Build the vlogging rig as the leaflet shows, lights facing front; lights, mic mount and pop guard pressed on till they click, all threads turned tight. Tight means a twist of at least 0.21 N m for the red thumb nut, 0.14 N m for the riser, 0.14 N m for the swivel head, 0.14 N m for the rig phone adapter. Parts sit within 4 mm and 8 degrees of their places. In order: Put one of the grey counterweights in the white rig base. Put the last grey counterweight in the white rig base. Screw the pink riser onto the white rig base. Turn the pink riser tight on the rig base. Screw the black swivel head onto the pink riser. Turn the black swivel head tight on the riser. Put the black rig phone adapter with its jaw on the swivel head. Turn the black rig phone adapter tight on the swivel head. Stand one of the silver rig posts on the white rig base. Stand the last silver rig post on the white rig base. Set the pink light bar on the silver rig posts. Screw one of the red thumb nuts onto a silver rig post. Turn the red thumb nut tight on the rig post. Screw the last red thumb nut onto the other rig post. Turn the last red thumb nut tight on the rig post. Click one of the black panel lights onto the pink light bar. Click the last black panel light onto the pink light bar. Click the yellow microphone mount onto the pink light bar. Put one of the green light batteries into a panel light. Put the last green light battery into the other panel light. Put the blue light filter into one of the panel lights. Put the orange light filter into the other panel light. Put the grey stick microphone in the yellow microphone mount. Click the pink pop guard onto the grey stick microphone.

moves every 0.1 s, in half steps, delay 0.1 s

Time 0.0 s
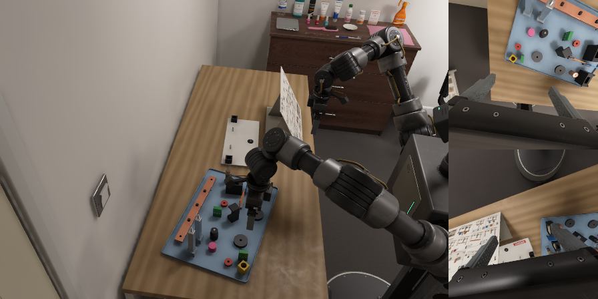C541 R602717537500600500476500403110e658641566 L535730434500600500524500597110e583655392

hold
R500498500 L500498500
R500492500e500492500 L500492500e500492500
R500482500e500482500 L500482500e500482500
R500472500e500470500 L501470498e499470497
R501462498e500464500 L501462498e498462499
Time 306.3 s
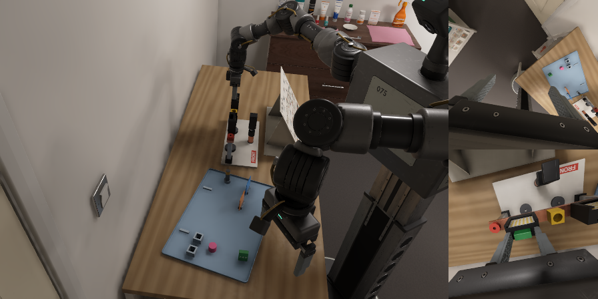C541 R526739621500600500489500401046e575635602 L536658355500600500455500589110e599582352

R505456405500454500500e535492509
R504474373500450500500
R502490362498456499500
R501504360499464497500
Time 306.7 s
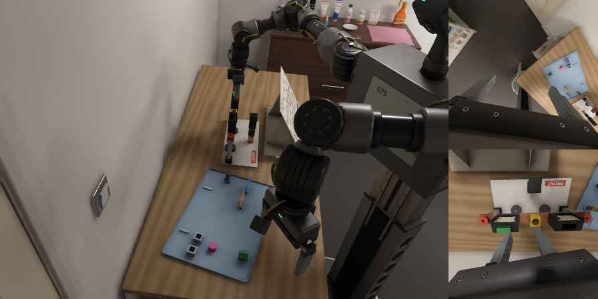C541 R527730606499600500513501401046e582633604 L536658355500600500455500589110e599583353

R501512360498468499503
R503518361498472499500
R505520362498474499500
R503520361498474499500
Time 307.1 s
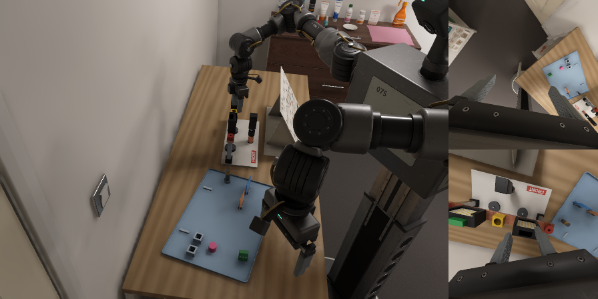C541 R528732579500600501535501406049e576634602 L536658355500600500455500589110e599583353

R505522362500474500500
R504524364500476500500
R503526361498476499500
R502528362498478499503e394528425
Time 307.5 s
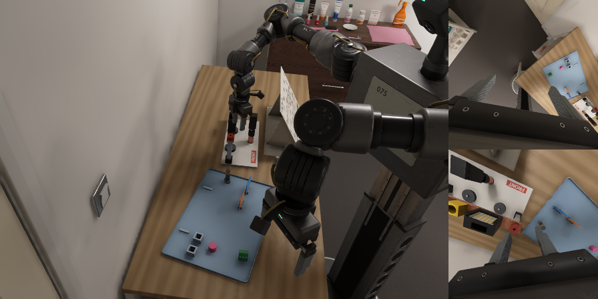C541 R528736552500600501551501414049e560638594 L536658355500600500455500589110e599583353

R504528364498478499500e392526410
R501528367499478502500
R505532365500476500500
R505534365500476500500
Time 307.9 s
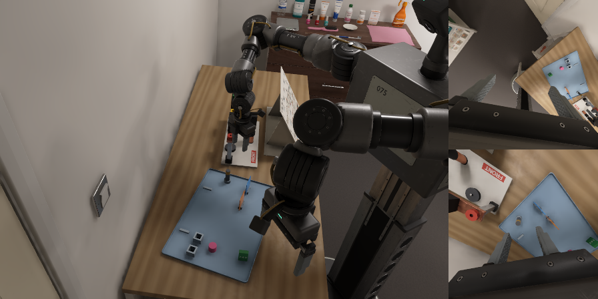C541 R529742525500600500563500422052e539644578 L536658355500600500455500589110e599582352

R502532365500478500500
R504534366498478499500e434538368
R504534366498476499500e444534363
R503536368500476500500e456534363
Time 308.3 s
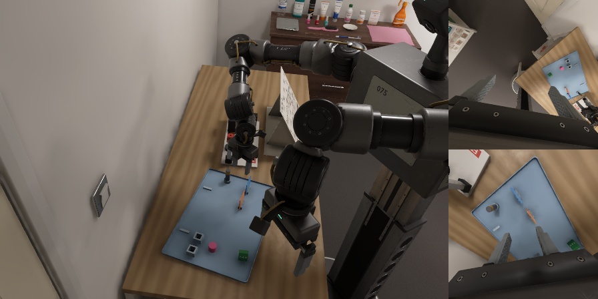C541 R530748499500600500574500433052e523652552 L536658354500600500455500589110e599582352

R503536368499476502500e470536363
R503540368499474502500
R505542369499472502500
R504544371500472500500
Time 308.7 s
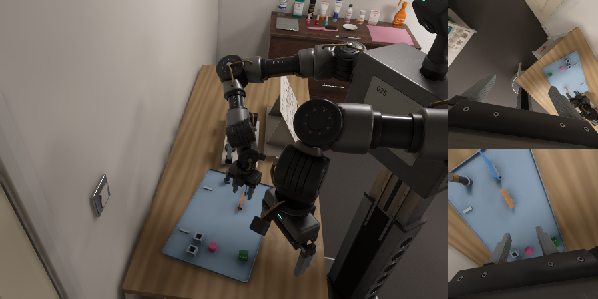C541 R530756473500600500585500447052e517659525 L536658354500600500455500589110e599582352

R504546371500470500500
R504550373500464500500e522530368
R503554382499460502500e530526378
R503552408499460502500
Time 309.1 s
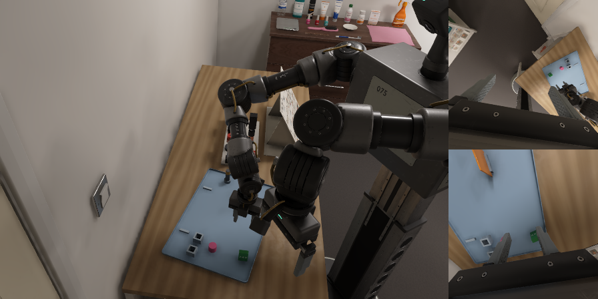C541 R531765448501600501594500465052e519667499 L536658354500600500455500589110e599582352

R502550439497464501500
R500542467497476501500
R499532483
R499522494
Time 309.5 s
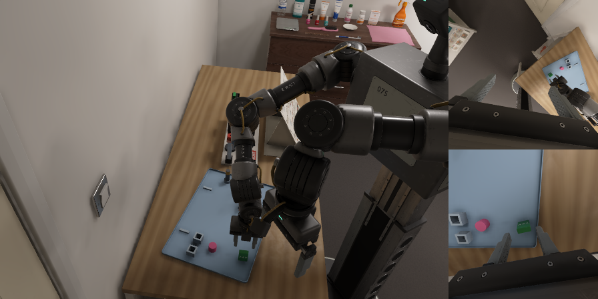C541 R532775433500600500599500488052e525671484 L536658354500600500455500589110e599582352

R499512497
hold
hold
hold
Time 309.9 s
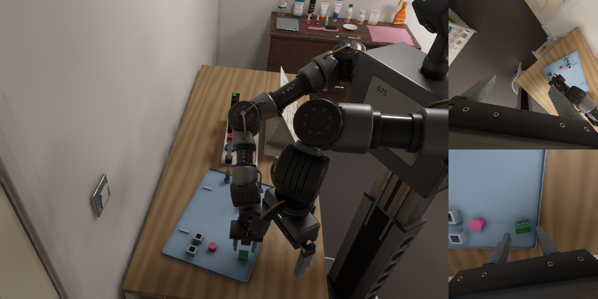C541 R531778432500600500599500489052e526673482 L536658355500600500455500589110e599582352

hold
R501516503500502500500
R502530501502504501500
R502534501
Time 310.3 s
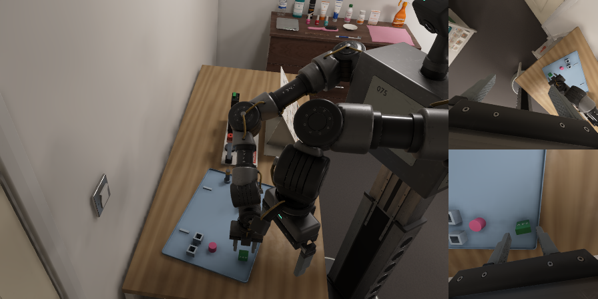C541 R531780433500600500599500488052e526674482 L536658355500600500455500589110e599582352

R499524497
hold
R502504501
hold
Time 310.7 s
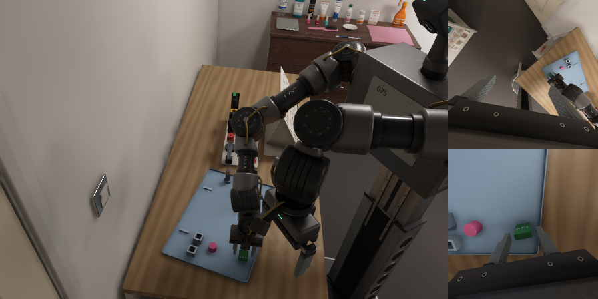C541 R531784432500600500599500487052e529677481 L536658354500600500455500589110e599582352

R500500500500500500470
R500500500
hold
hold
